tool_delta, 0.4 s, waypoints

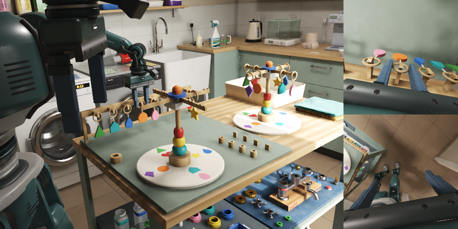R -124 135 418, 0 100 0, -6 0 -100, 110. L -142 387 1224, 0 100 0, -81 0 -59, 37. Base. Camera 1372, -2 34 94, 100 5 0

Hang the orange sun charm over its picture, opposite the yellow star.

R500500500 L625546450500500468494 B500500500
